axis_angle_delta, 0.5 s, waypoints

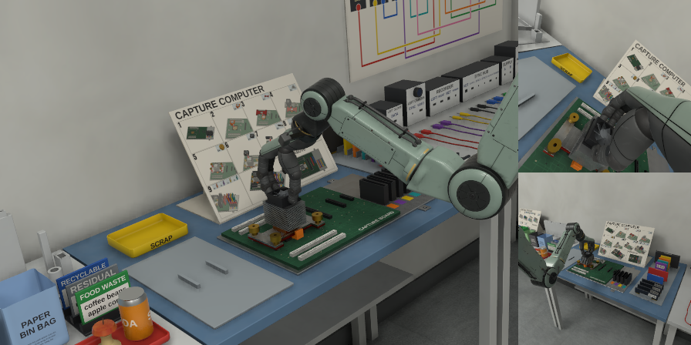R 673 144 916, 4 1 -100, 100 0 4, 43, tips 19 25 148, 31 87 150, 8 87 149, -14 52 68. Base. Camera -389 1007 1493, 74 -56 -36, -63 -76 -11

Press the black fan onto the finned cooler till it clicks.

position: -0.1 0.0 0.0; rotation: -0.15 0.99 0.03 1.0; gripper: 2.9; thumb: 0.1 1.1 -0.2; index: -0.1 -0.6 -0.1; middle: 0.0 -0.6 -0.1; ring: 0.0 0.0 0.0
base: 0.0 0.0 0.0
